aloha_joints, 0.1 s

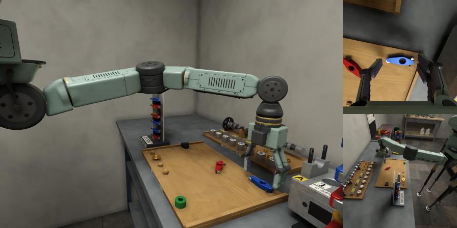R joints 14 102 103 65 73 84 -61, 673 -463 49, 0 0 -100, -28 -96 0, 85. Torso joints 618. Base. Camera 138 -583 327, 73 65 -21, 66 -75 0
[0.252, 1.780, 1.792, 1.128, 1.281, 1.467, -1.062, 0.71, 0.618, 0.000, 0.000, 0.000]

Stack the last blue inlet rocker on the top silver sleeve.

[0.248, 1.772, 1.797, 1.135, 1.288, 1.455, -1.063, 0.71, 0.618, 0.000, 0.000, 0.000]
